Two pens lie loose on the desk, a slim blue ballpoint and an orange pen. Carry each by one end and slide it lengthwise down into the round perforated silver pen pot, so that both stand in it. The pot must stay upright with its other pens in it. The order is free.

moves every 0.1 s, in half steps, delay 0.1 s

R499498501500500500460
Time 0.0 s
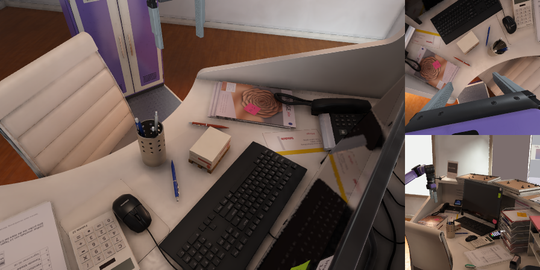C548 R489582407507599492417501444110e551529463

R500514500499496499460
R500540497496492496460
R499568496493480490500
R500590497489464483500
R500600497485456478500e477506454
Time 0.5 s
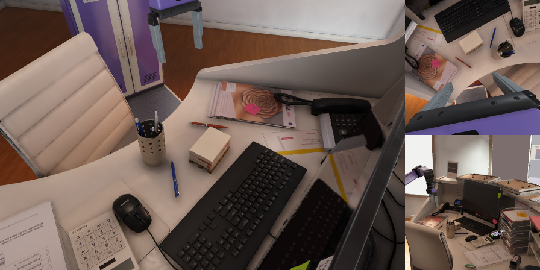C548 R489593407514599490424503435110e551531462

R499604496484454477500e468516435
R499606496484454477460e455524422
R500604497484454477460e451536417
R504598499484452477500
R510592499484452477500
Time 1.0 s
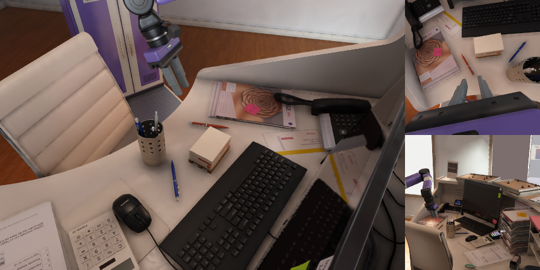C548 R490623406540591488461505408030e541536444

R514578498487464482500
R516560499491478490500
R513536499495488494500
R506514500
hold
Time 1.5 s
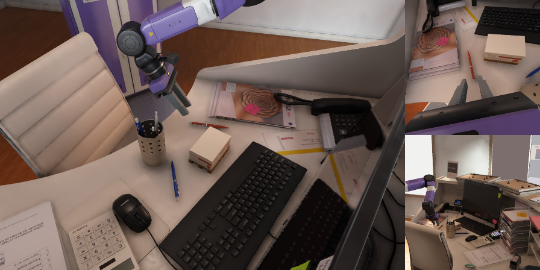C548 R494640405554584492486500401030e532549431

R499496501
hold
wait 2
R499496499
hold
hold
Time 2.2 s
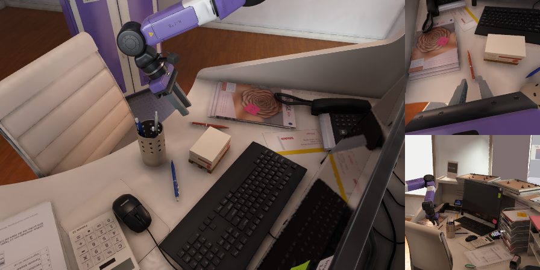C548 R494640405554584492486500401030e532549431

R501500501
R506512500
R513524499500498500500
R520536498
R521544497
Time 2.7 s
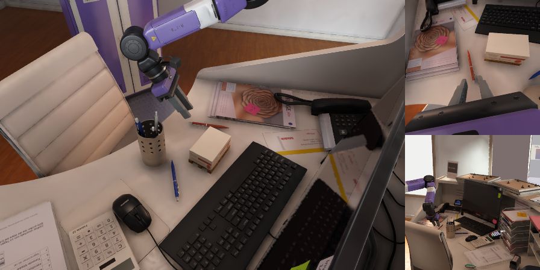C548 R496644405554584493486500401030e533551432

R519538497
R516528499
R513518499
R507510499
R503506500
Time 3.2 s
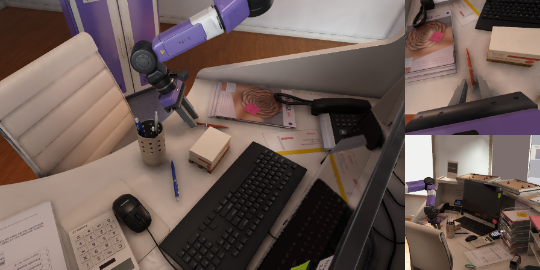C548 R500653404554584493487500401030e536556433

hold
hold
R497496500500500500470
hold
R500498500
hold
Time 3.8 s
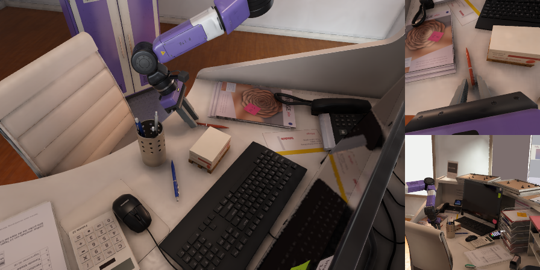C548 R501653404554584493487500401015e536557433

hold
hold
R497468500
R496434498500502503500
R495406494502502514500
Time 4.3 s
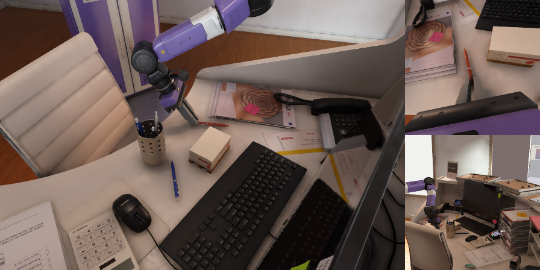C548 R500651404554584493486500401010e536555434

R493392490507504529500
R489386483509508543500
R487388477512508554500
R483390472511508560500
R479394468510510561500
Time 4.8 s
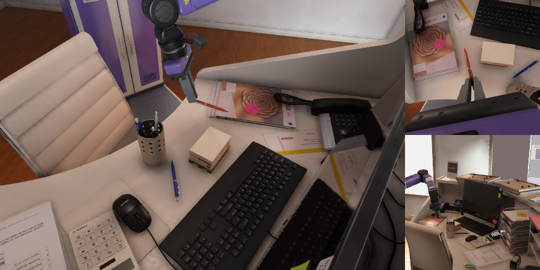C548 R498622400525597496481501402010e548539452

R475402463510510561500
R472410461510510561500e513544505
R471418459511510560500e502558482
R469428458511510560500e493558469
R467440455513510561500
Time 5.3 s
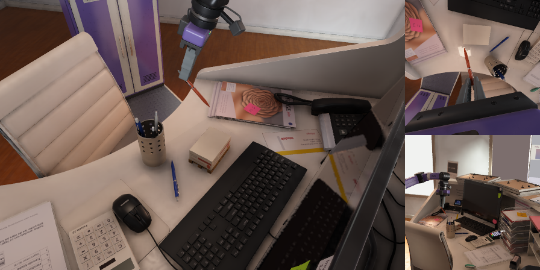C548 R492596390468595506472497404010e554547459

R467452455511510560500
R464466455511510560500
R465478456512508557500
R467492457508506544500
R468504462506504530500
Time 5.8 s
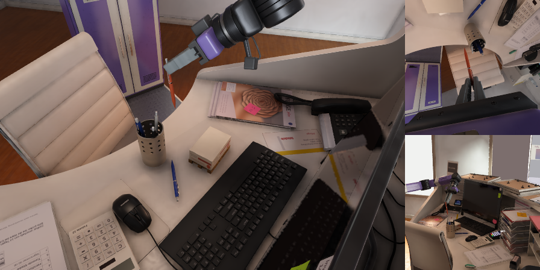C548 R483583378424562520467489406010e547563446

R478504476504502516500
hold
hold
hold
hold
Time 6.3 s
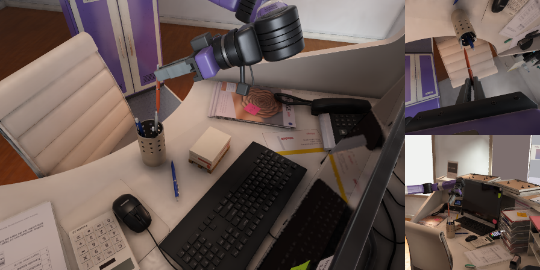C548 R479584373416550523467487407010e542569440

R497520497499500499500
R496544496
R493562495
R495572494
R495576494
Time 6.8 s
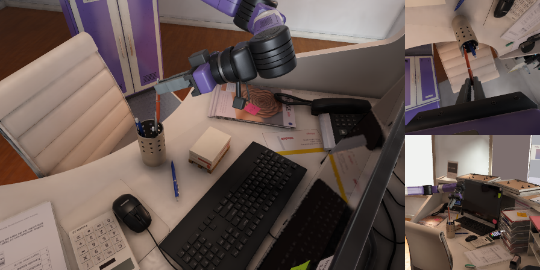C548 R478595372416550523466487407010e541573440

R493576495
R493568495
R493558495
R496548496
R497538497
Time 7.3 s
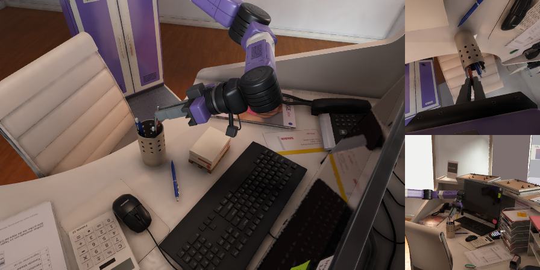C548 R477615370416550523467487407010e538584440

R497528500
R497516500499500499510
R500506500500500500504
hold
hold
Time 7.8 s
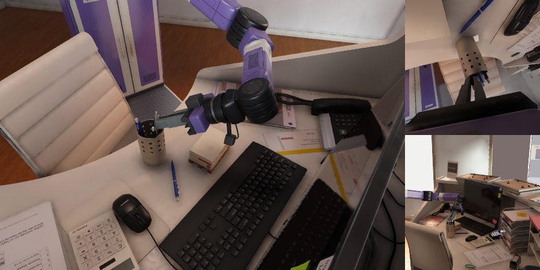C548 R477620370416550523467486407019e537586439

R497496500
hold
hold
hold
R516476491497502497500
R532456482495506494500
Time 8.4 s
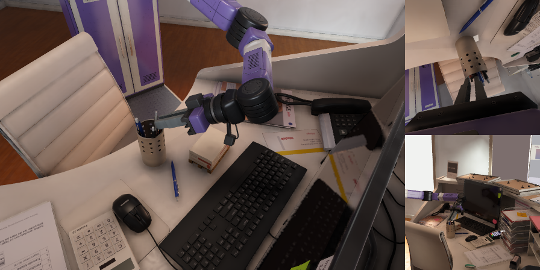C548 R476620370416550523467486407014e537586439

R532468473485520484500
R526492466474534472500
R519510461469540466500
R515524460468542465516
R512536457468542462500
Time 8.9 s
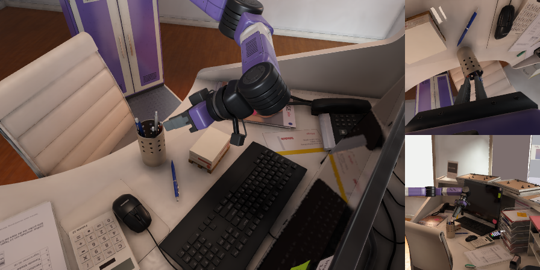C548 R484615362433568529444479420014e528571427

R509544451468542462500
R510552445466542463500
R510556440466540463500
R510554434468540465500
R509552432469538466500
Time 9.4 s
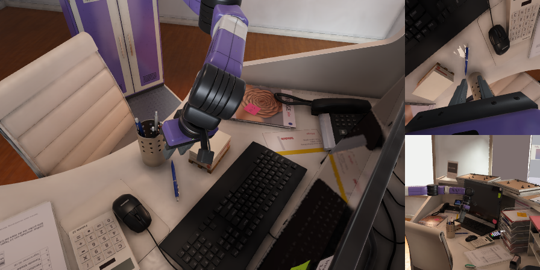C548 R487628348472593523412485455030e512564417

R507548445474532472500
R505542461481522479500
R502524479489512488500
hold
hold
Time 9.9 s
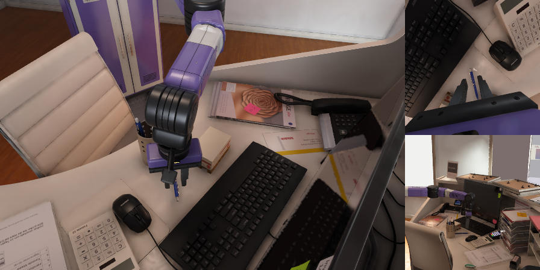C548 R489640335498600509402500481030e504565413

hold
hold
R499500501
R500500503
hold
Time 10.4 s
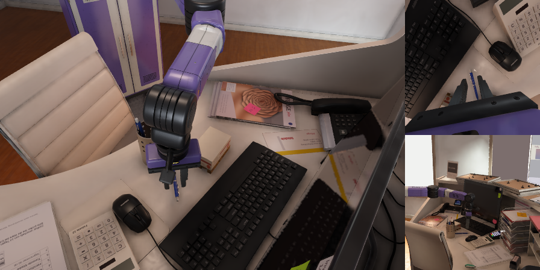C548 R489640335498600508402500481030e504565413

hold
R500498500
hold
R500500500
R501512499
R502528496
R502540496499500499500
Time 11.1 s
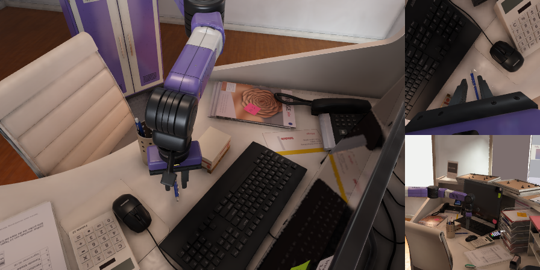C548 R489642335498600508402500481030e504566413

R501546499
R501542501
R499528501
R499518501
R499512501
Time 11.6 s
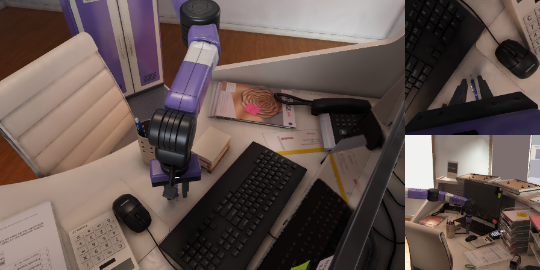C548 R490653334499600508402500481030e502572413

R500506500
hold
hold
R499496501500500500470
hold
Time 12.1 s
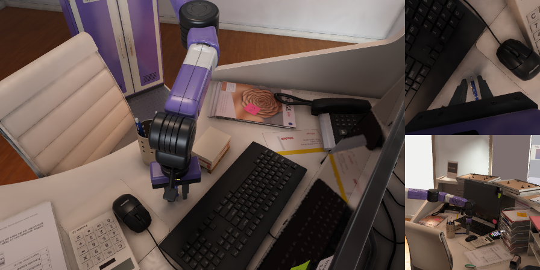C548 R489655334499600507402500481028e501573413

hold
hold
hold
hold
R502468493
R504434483499500501500
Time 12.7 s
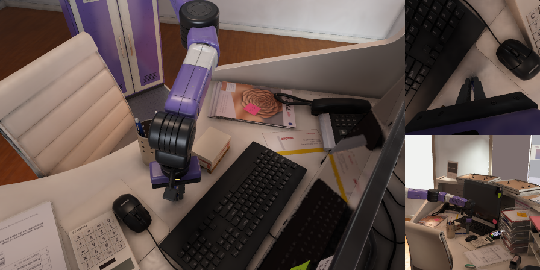C548 R490652334499600507402500481010e501572413

R504404483494506505500
R502390487488512511500
R500384497478522520500
R496386504468530530500
R495394510463534534500
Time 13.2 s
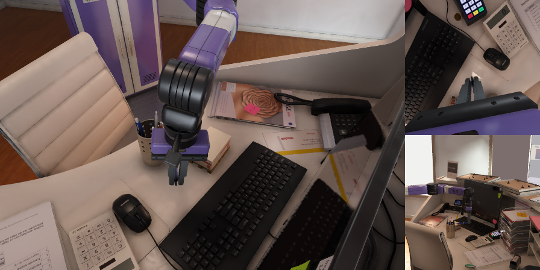C548 R490626331488599495401488494010e511561416

R492402512464536535500
R491410517463538537500e579524560
R491416522462538535500e568542560
R490422528462536535500e558546558
R489428532462536535500e543554547
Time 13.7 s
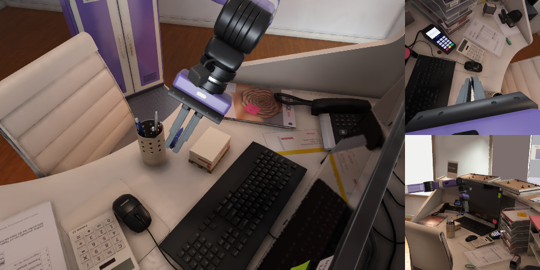C548 R488599336448580470417462541010e540565437

R487436533462538535500
R486444538463538534500
R485450540464538535500
R487456542464538535500
R485464543463538534500
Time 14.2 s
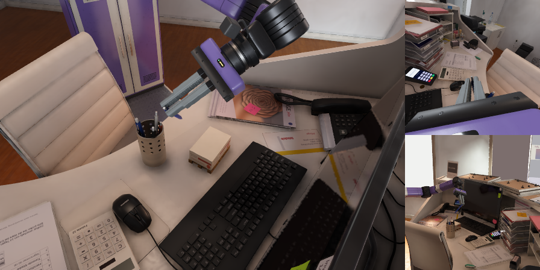C548 R485585346419551470448461576010e544579445

R487470545463536534500
R487478545463536534500
R487484545463538534500
R485492543463538534500
R487500542465534532500
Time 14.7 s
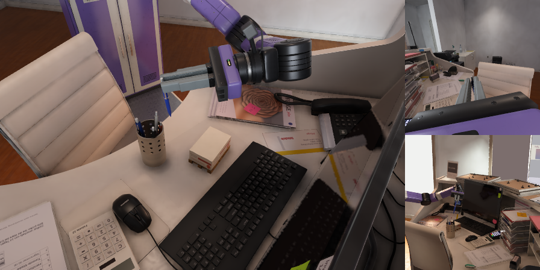C548 R482579358401514490488483598010e539595445

R487510542473528524500
R488516541481520515500
R492510524488510508500
hold
R499498501
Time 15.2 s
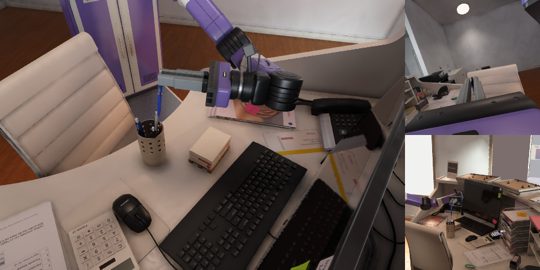C548 R480581367400496508508503600010e531603443

hold
hold
hold
R497498500
R496498498
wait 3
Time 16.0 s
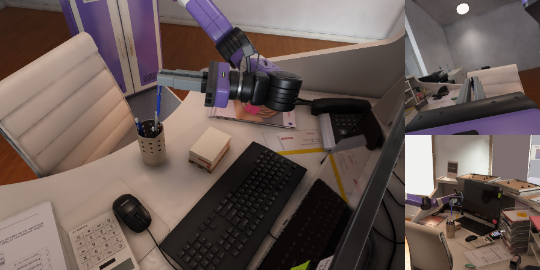C548 R479581367400497508508503600010e531603442

R497518500
R494540500501502499500
R493560501
R492570500
R492574500
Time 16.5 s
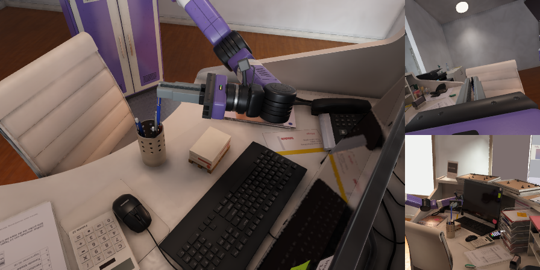C548 R478594367400497509509502600010e529608443

R492572500
R493564501
R493554501
R494544500
R494538500
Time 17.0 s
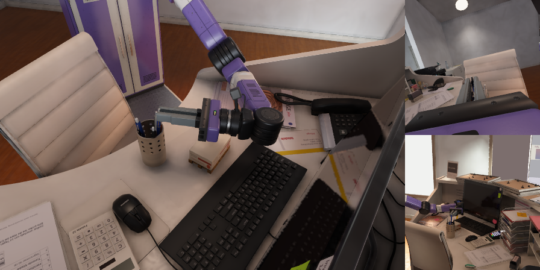C548 R477610367400497509509502600010e525612444

R494526500
R497514500500500500510
R500504500500500500504
hold
hold
